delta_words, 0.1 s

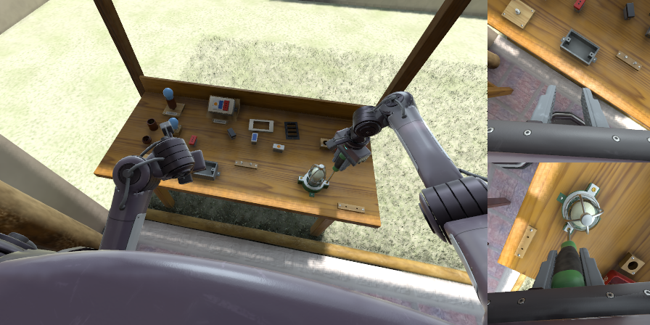R 333 665 420, 0 100 -1, -42 1 91, 29. L -165 567 335, -12 91 40, 96 0 29, 34. Base. Head 11 57. Camera 840, 0 84 54, 100 0 0

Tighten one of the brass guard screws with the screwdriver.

R down 3 near 1 cw 21 close 29 L right 0 tipaway 0 B500500500
